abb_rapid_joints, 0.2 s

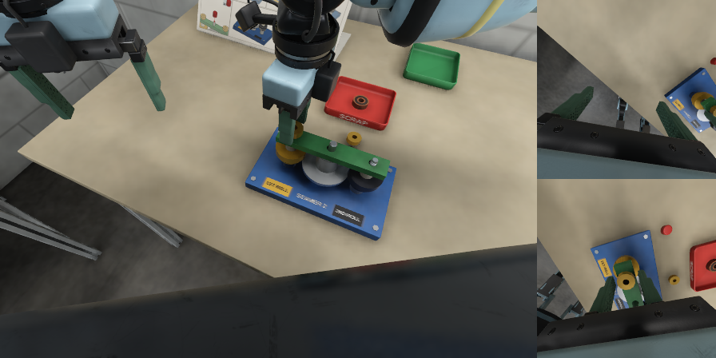R joints 134 27 -92 108 -79 91 26, 458 -81 121, 0 -1 -100, 81 -58 0, 40. L joints 139 39 -88 108 -73 98 -110, 469 165 185, 0 0 -100, 0 -100 0, 110. Torso joints 345. Camera 201 -8 409, 50 -6 -86, -13 -99 0
T_ROB_R: MoveAbsJ [133.7,27.2,-92.0,107.6,-78.5,90.6,25.8], vmax, fine, tool0;
T_ROB_R: g_MoveTo 40.3;
T_ROB_L: MoveAbsJ [139.3,39.3,-88.4,107.8,-72.7,97.9,-110.0], vmax, fine, tool0;
T_ROB_L: g_MoveTo 110.0;
Set_torso [345.2];

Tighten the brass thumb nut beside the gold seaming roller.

T_ROB_R: MoveAbsJ [131.9,27.2,-90.1,107.6,-79.6,92.0,-1.6], vmax, fine, tool0;
T_ROB_L: MoveAbsJ [139.2,39.3,-88.5,107.8,-72.8,97.8,-110.1], vmax, fine, tool0;
